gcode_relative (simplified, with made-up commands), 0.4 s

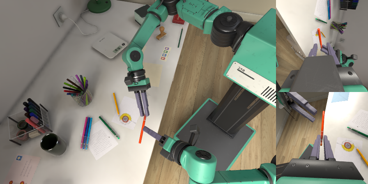R 422 -259 115, 39 62 -68, 51 -76 -40, 11. L 471 -185 140, 0 -84 -54, 33 -51 79, 32. Camera 638 -30 800, -33 -40 -86, -71 70 -5

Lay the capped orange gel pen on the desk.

T1 G91 G1 X13.7 Y-7.6 Z-65.7 A-17.7 B-8.8 C-4.2 S0.0
T2 G91 G1 X22.4 Y55.4 Z23.6 A-0.3 B0.2 C0.1 S32.5
